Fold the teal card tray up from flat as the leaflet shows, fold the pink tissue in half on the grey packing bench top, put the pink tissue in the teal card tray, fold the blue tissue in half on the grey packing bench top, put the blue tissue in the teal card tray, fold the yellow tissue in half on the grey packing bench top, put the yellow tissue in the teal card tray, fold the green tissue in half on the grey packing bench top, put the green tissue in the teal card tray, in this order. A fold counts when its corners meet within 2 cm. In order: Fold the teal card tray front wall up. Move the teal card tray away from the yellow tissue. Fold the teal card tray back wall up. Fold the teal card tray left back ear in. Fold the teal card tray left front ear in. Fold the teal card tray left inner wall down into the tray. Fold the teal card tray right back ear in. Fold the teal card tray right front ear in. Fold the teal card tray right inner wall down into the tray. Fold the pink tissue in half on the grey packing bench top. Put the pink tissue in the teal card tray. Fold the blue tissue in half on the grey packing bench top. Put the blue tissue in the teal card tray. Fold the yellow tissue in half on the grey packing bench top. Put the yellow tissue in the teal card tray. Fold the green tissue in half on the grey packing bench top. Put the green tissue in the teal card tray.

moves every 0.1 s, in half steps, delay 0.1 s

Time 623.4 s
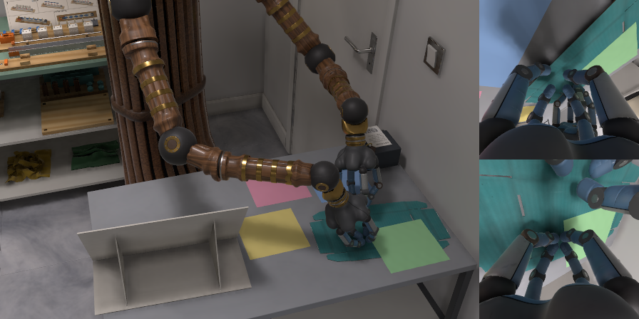C540 R585829550548587506572465440010t500487676i516500679m500516679r487499677e452765577 L586823581507587452599500515030t500525679i537500684m500475679r476500679e567774717

Rt500464513r451486512 L502490489i473501488
Rr451486512 L500492507i470502486
Rr450486512 L498502521i469501485
L496526529i496500498
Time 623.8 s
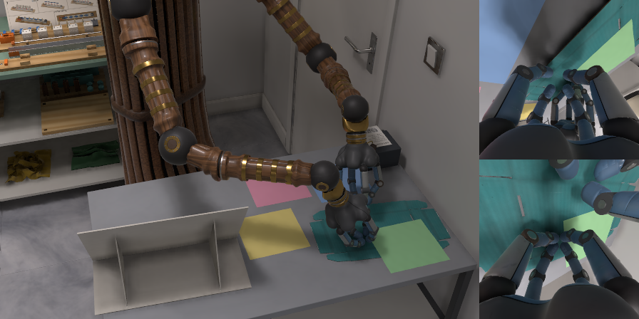C540 R585828550548587506572464440010t500486677i516500679m500516679r486499677e452765577 L586821581507588452599500515030t500525679i530500681m500475679r476500679e568774717

Rr450487512 L495534525i511499506
R490550510 L498532511i514499507
Rr449487512 L502524499i509499505
L500514490
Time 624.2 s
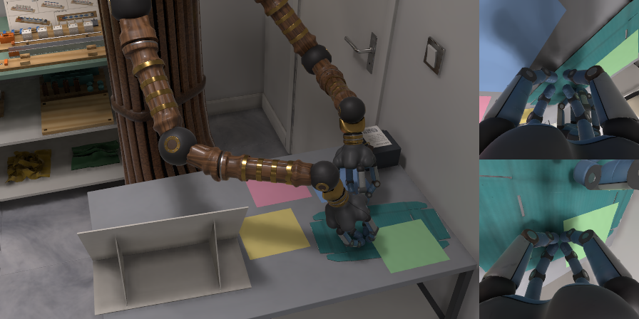C540 R585828550548587506572465440010t500486677i516500679m500516679r486499677e452765577 L585825586508587451599500515029t500524679i518501676m500475679r476500679e564778722

Rt500465512 L501504484i502500501
R491550511 L503498483i503500501
Rt500466512r450488512 L501498484
hold
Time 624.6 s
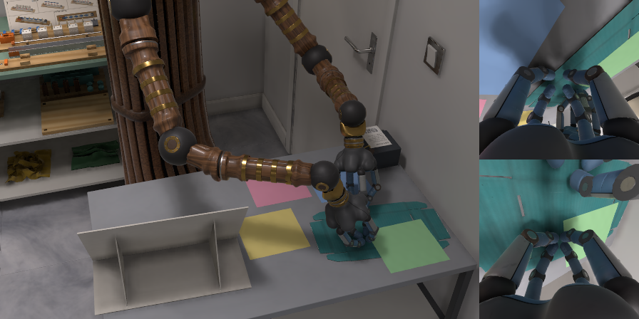C540 R585828550548587506572464440011t500486677i516500679m500516679r486499678e452765577 L586827583508587451599500515030t500525679i525500679m500475679r476500679e564777720

L502500492
L502490492
L502484489i496500499
Rt500467512 L502482489i493500498
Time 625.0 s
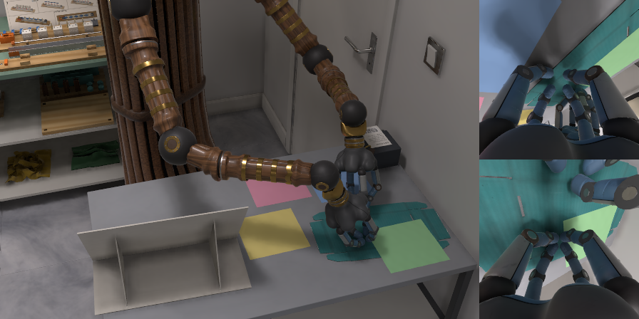C540 R585828551548587506572464440011t500486677i516500679m500516679r485499678e452765577 L586826582508587451599500515030t500525679i530500681m500475679r476500679e565776719

Rr450488512 L503484486i490500497
Rr450489512 L501486484i488500496
L502488482i485500494
L502490479i481500492
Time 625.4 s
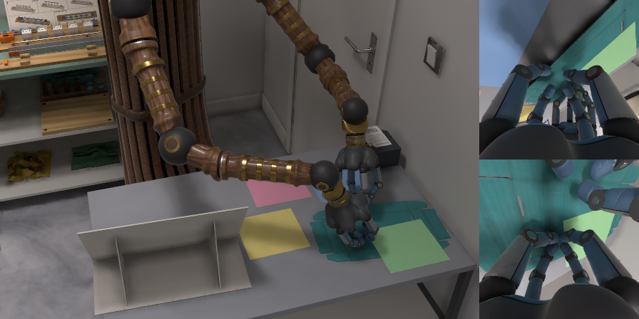C540 R585828551548587506572465440011t500486677i516500679m500516679r485499678e452765577 L586823581508587452599500515030t500525679i536500683m500475679r476500679e567775717

Rt500468512 L505492475i477500491
L505496472i473500489
L503498469i469500487
Rt500468511 L503500466i464501485
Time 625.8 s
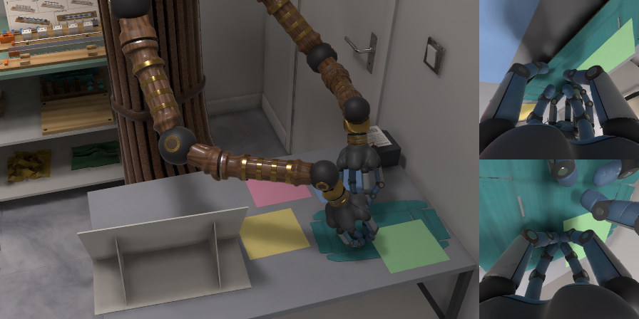C540 R585828551548587506572464440011t500486677i516500679m500516679r485500678e452765577 L587821579507588453599500515030t500525679i543499684m500475679r476500679e568772714

Rr452488511 L503502466i461500483
L503504469i458498481
Rt500471510r455486510 L501502480i456497479
R495554513r458484510 L501498504i458496479
